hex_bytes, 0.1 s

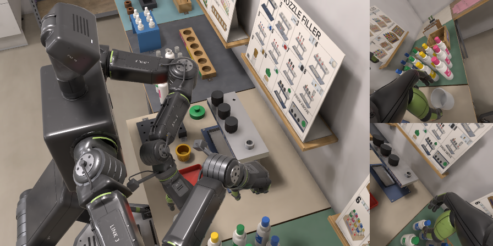R 115 894 570, -1 100 0, 81 1 59, 45, tips 15 17 124, 24 77 125, 7 77 125, -10 40 65, -21 39 59. L -61 1034 577, -1 100 0, -72 0 70, 67, tips 15 -6 124, 24 -88 125, 6 -88 125, -10 -40 66, -21 -39 60. Base. Camera 1151, -4 74 67, 100 5 0

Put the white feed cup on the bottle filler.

8008008008008008008778008008008008008008008008008008008008008008008038058268008008004D7800800800800800800800800800800800800800800800800800800
